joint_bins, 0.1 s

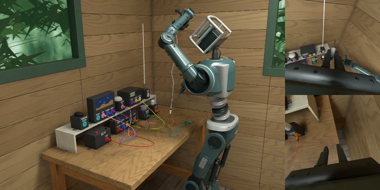R joints 82 87 -98 119 62 -52 41, 444 -398 979, 50 1 -87, 0 -100 -1, 27. L joints 135 1 -61 78 82 -92 56, 376 -123 1513, 73 -42 -54, -50 -87 0, 12. Torso joints 465. Base. Camera -486 1633 1559, 53 -81 -26, -84 -54 -3

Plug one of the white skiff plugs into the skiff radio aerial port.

128 128 128 127 129 129 127 62 128 127 128 127 128 128 128 1 128 128 129 128
